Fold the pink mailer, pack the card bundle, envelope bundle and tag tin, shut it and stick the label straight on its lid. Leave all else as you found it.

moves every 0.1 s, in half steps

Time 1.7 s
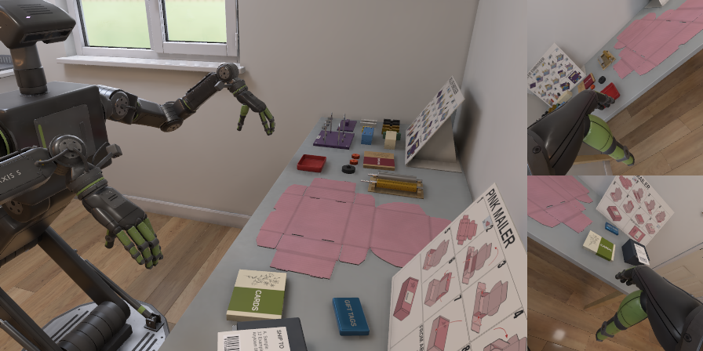C525 R433615416499600500593501463096t515488623i521606624m504606625r487607622l472604602e359576367 L491612592500600500407500538096t515512623i521394624m504394625r487393622l472396602e410606613

R498498499 L498498499
R498494499 L498492499
R498484499e500484500 L498482499e500484500
R498468499e500468500 L499466497e500468500
R499454497e500458500 L499452497e500456500
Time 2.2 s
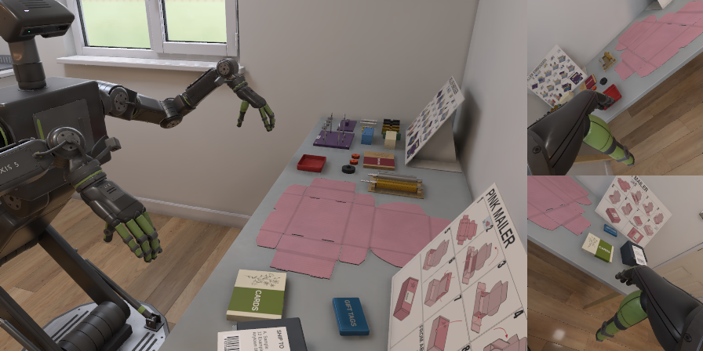C525 R433610416499600500593501463096t515488623i521606624m504606625r487607622l472604602e359572367 L492607592500600500407500538096t515512623i521394624m504394625r487393622l472396602e410602613

R499446497e500454500 L498444499e502450501
R498446499e500450500 L498442499e502450501
R498450499e500452500 L498448499e502454501
R498460499e500460500 L498460499e500460500
R498460499e500462500 L498460499e500462500
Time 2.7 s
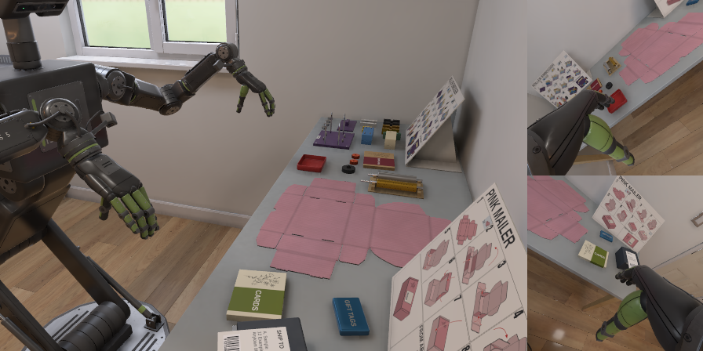C525 R433598416499600500593501463096t515488623i521606624m504606625r487607622l472604602e360560367 L492594593500600500407500538096t515512623i521394624m504394625r487393622l472396602e410589613

R498460499e500462500 L499460497e500462500
R498462499e500462500 L497460496e498462499
R497460496e498460499 L496458498e498460499
R496464498e498460499 L498462499e496462498
R496476498e498470499 L498474499e496472498
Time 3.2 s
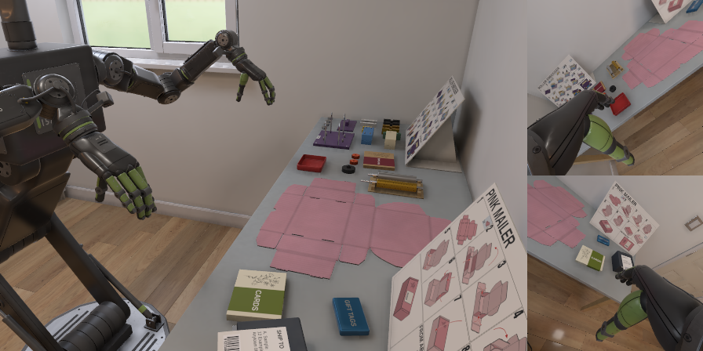C525 R433588416499600500593501463096t515488623i521606624m504606625r487607622l472604602e359549367 L492584592500600500407500538096t515512623i521394624m504394625r487393622l472396602e410579613

R498490499
hold
hold
hold
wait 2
Li499500500m500510500r500504501
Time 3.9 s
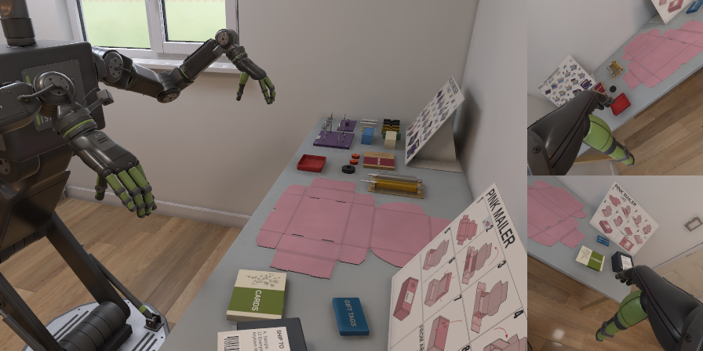C525 R433587416499600500593501463096t515488623i521606624m504606625r487607622l472604602e359548367 L492584592500600500407500538096t515512623i521394624m504394625r487393622l472396602e410577613

Li497500500m500534493r500524499l501512505
Li495500500m501554471r501557481l505543504
Li495500500m502548457r502559455l507562480
Lm502525463r502536452l505548456
Lr501510469l502520458
